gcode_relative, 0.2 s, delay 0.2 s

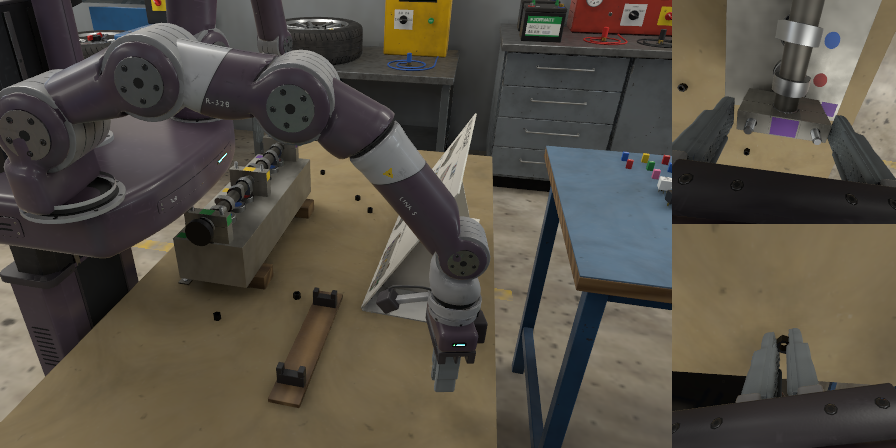R 565 -132 52, 0 0 -100, -26 97 0, 12. L 123 449 175, 0 0 -100, -100 0 0, 94. Base. Camera 546 -714 627, -21 85 -49, 97 24 0

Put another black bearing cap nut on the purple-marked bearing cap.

T1 G91 G1 X-0.3 Y-0.3 Z0.1 A0.0 B0.0 C0.0 S0.0
T2 G91 G1 X29.7 Y-1.3 Z25.3
